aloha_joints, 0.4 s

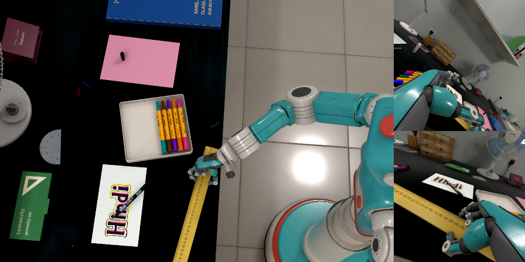R joints 57 24 -51 89 33 -58 73, 470 -15 811, 12 58 -80, 98 -20 0, 20, tips 11 9 73, 11 48 74, 4 30 42, -7 28 38, -14 27 34. L joints 15 29 41 125 86 -64 74, 345 236 1006, 42 -89 17, -91 -41 11, 63, tips 10 8 81, 14 -69 82, 3 -70 83, -8 -70 80, -19 -69 68. Torso joints 253. Camera 483 373 2136, 1 -37 -93, -100 -7 2
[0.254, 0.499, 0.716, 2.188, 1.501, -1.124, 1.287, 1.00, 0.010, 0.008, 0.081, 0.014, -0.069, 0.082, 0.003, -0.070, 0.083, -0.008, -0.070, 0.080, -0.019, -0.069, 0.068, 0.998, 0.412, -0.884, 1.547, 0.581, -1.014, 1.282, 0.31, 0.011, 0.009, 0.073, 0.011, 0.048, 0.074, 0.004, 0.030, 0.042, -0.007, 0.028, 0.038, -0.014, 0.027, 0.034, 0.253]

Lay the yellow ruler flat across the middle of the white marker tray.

[0.255, 0.500, 0.715, 2.188, 1.500, -1.124, 1.288, 1.00, 0.010, 0.008, 0.081, 0.014, -0.069, 0.082, 0.003, -0.070, 0.083, -0.008, -0.070, 0.080, -0.019, -0.069, 0.068, 0.980, 0.437, -0.805, 1.529, 0.397, -1.121, 1.493, 0.07, 0.011, 0.017, 0.071, 0.012, 0.041, 0.071, 0.004, 0.030, 0.042, -0.007, 0.028, 0.037, -0.014, 0.027, 0.034, 0.253]
